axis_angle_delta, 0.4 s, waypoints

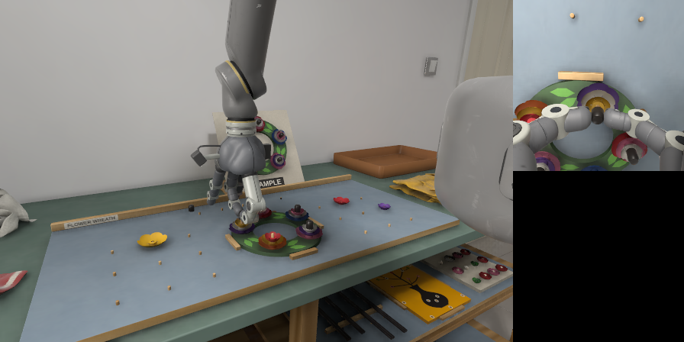R 576 17 63, 0 0 -100, 98 -18 0, 11, tips 0 -19 158, 30 113 167, 0 15 160, -30 113 167. Base. Camera 79 352 327, 77 -58 -27, -60 -80 0

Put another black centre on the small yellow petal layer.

position: 0.0 0.1 -0.6; gripper: 0.0; thumb: 0.0 0.2 -0.1; index: 0.0 0.1 0.0; middle: 0.0 -0.4 -0.1; ring: 0.0 0.1 -0.1
base: 0.0 0.0 0.0
